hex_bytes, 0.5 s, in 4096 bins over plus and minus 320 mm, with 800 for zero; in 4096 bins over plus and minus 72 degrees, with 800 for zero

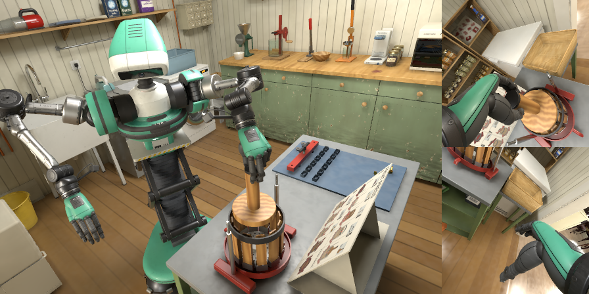R -516 672 667, 0 100 -1, 66 0 -75, 96, tips 15 -12 123, 21 105 125, 4 106 125, -12 107 122, -28 104 102. L 42 469 630, 1 100 0, -32 0 95, 33, tips 15 -23 124, 24 -70 125, 6 -71 125, -10 -42 56, -22 -41 51. Base. Camera 808, -5 50 86, 99 10 0

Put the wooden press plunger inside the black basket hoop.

8008008008008008000008008008008008008008008008008008008008008008007EF7E589E7FA80E800CF6800800800800800800800800800800800800800800800800800800
